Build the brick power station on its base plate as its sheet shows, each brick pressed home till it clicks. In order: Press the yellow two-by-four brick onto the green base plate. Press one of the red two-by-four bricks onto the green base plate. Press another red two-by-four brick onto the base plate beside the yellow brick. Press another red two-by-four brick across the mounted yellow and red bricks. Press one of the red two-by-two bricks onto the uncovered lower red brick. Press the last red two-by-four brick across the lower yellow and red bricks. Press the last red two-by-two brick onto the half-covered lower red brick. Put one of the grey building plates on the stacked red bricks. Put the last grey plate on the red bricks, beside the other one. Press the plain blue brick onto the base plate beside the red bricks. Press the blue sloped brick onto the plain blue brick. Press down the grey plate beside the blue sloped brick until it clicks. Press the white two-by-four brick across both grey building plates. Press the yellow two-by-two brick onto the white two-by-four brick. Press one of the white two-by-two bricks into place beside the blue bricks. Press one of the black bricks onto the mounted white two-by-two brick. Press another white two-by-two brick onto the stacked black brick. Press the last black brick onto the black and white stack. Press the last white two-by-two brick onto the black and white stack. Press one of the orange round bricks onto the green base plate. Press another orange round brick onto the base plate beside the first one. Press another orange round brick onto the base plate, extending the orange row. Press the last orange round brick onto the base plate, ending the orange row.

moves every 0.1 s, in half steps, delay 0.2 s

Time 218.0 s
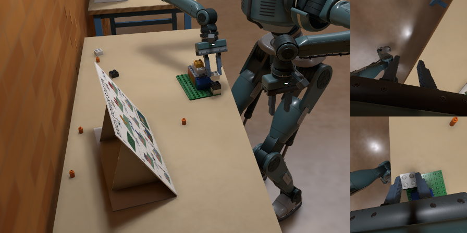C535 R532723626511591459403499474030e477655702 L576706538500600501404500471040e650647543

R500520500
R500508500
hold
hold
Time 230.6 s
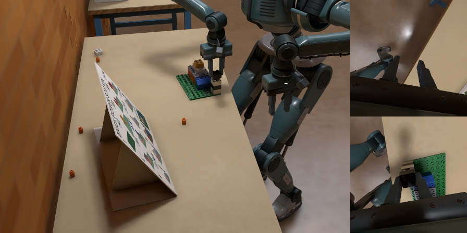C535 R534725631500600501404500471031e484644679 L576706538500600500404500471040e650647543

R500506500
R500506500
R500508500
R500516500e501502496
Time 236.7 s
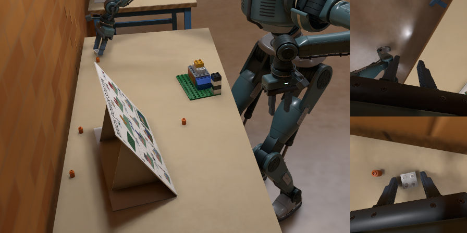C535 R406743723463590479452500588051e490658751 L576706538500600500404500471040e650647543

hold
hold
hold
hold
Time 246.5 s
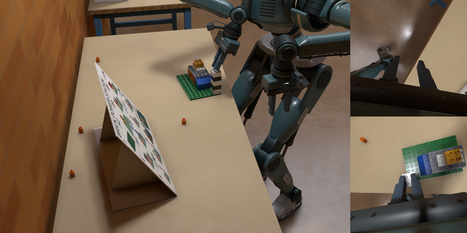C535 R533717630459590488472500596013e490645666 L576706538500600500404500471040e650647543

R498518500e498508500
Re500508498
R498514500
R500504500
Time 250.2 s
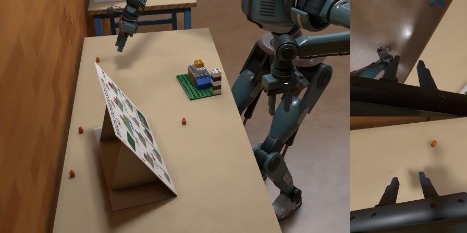C535 R435721688459591489475500597045e493650756 L576706538500600500404500471040e650646543

R419524547502502502500
R435528538
R456532524
R477536514500500500500
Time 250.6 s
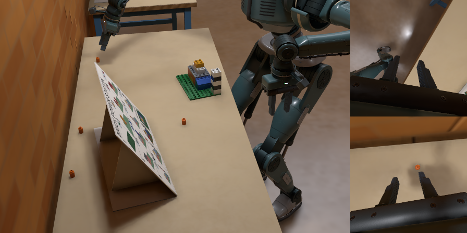C535 R414726701459591490475500597045e490651752 L576706538500600500404500471040e650646543

R493528505
R500514502
hold
R500500498
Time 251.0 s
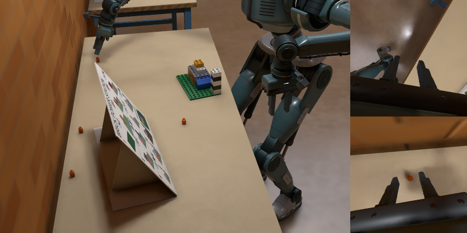C535 R407733705459591490476500597045e488654748 L576706538500600500404500471040e650646543

hold
R500510498500500500490
R500528498e492502488
R500540498
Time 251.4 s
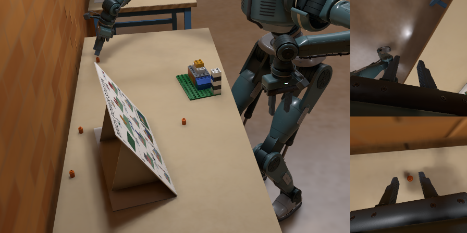C535 R407733705459591490476500597045e488654748 L576706538500600500404500471040e650646543

R498540498
R500530500
hold
hold
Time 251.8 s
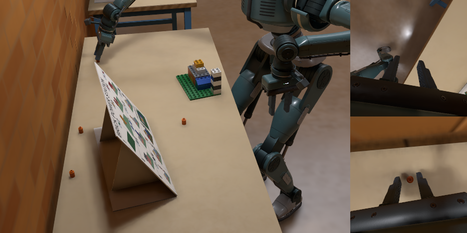C535 R407741704459591490476500597035e486656745 L576706538500600500404500471040e650647543

R500500500500500500474
R500500500
hold
hold
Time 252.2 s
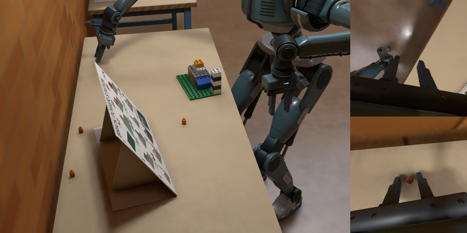C535 R407742704459591490476500597033e486656744 L576706538500600500404500471040e650647543

hold
hold
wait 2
R500478500
R502456500
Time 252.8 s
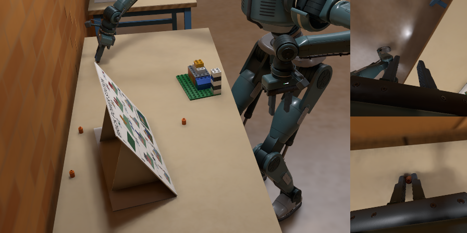C535 R407742704459591490476500597015e486656744 L576706538500600500404500471040e650647543

R507448497500498500500
R516452491500494498500
R541464478501486496500
R567474465503480496500
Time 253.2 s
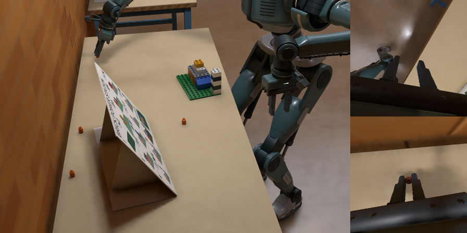C535 R408735704459591490475500597015e487654747 L576706538500600500404500471040e650647543

R584484458503474496500
R596492452503470496500
R598498451501466496500
R598500449501464494500
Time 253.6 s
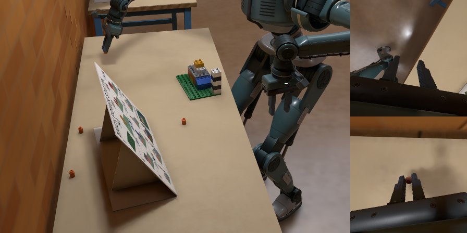C535 R421728697463592485462499592015e492652754 L576706538500600501404500471040e650647543

R600502449501464494500e511496515 Le500502500
R600504451501464496500
R598502451498462498500
R600504451498462498500
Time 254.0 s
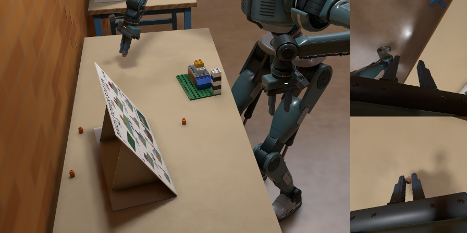C535 R440728688469593479442499581015e495652759 L576706538500600500404500471040e650647543

R600502449498462500500
R598502449498464500500
R598502449496464499500e487496483 Le500502500
R600504449496466501500
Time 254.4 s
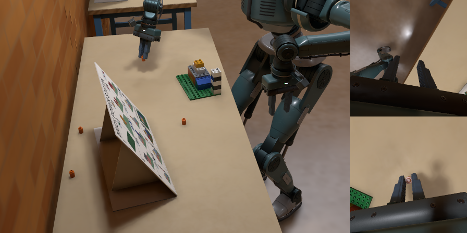C535 R461728677477593471422500562015e496653760 L576706538500600500404500471040e650647543

R596508452496468501500
R591514455496472501500
R575520462496478501500
R557528471498482502500
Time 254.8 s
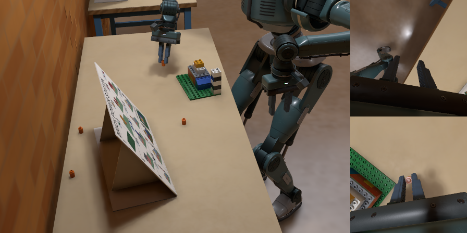C535 R485729665485592463407500537015e493653756 L576706538500600500404500471040e650647543

R532534484498488500500
R511534494
R502522500500498500500
hold
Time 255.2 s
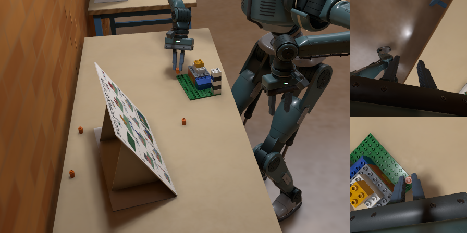C535 R498735659490591459403500524015e488656748 L576706538500600500404500471040e650647543

hold
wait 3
R498500500
hold
hold
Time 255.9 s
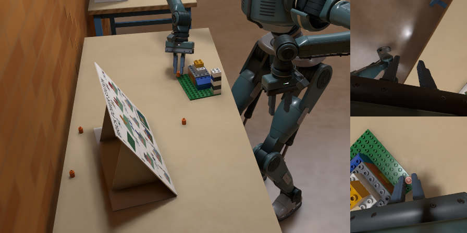C535 R498738659490591459403500523015e487657747 L576706538500600500404500471040e650647543

hold
R504502501
R506506499
R504508499
R502508500
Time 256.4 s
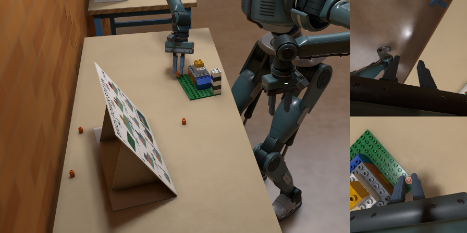C535 R498738659490591459403500523015e487657747 L576706538500600500404500471040e650647543

R500506500
R500508500
R500514498
R500518498
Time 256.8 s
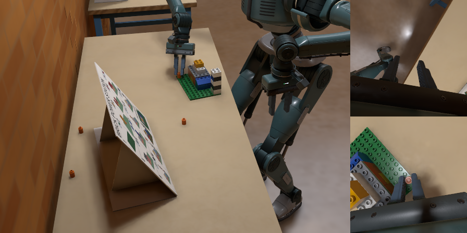C535 R499739659490591459403500523015e487658747 L576706538500600500404500471040e650647543

R500514498
hold
R500510500
R500506500
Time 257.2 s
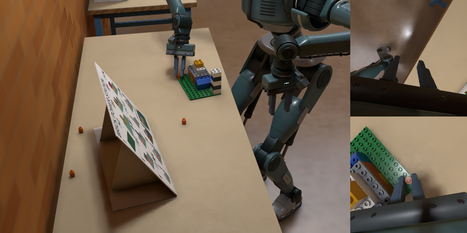C535 R499740658490590459403499523015e487658746 L576706538500600500404500471040e650647543

R500504500
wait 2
R500500500
R500496502
R500492500
R500490500
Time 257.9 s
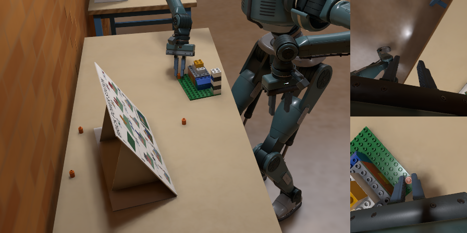C535 R499740658490591459403500523015e487658746 L576706538500600500404500471040e650647543

hold
R500498500
R500498500
hold
